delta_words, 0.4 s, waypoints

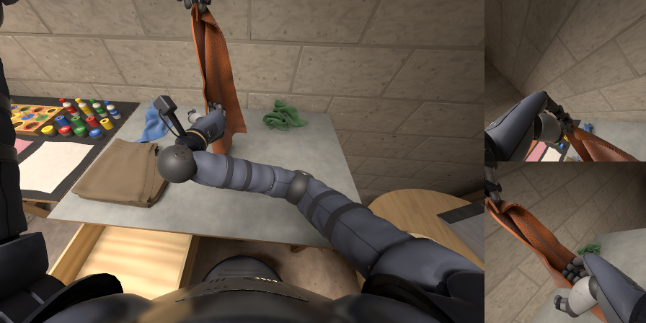R -114 279 401, -43 24 87, 89 0 45, 38, tips 15 20 124, 21 73 125, 4 73 125, -12 74 122, -28 76 109. L -81 62 444, -28 86 42, 49 50 -71, 0, tips 14 -40 125, 21 -51 126, 7 -54 127, -12 -47 122, -28 -49 109. Base. Head 0 53. Camera 1365, 0 80 61, 100 0 0

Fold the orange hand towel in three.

R right 0 tipaway 0t500500500i500500500m500500500r500500500l500500500 L right 0t505465482i497521490m498514493r500499500l500500500 B500500500 E500500
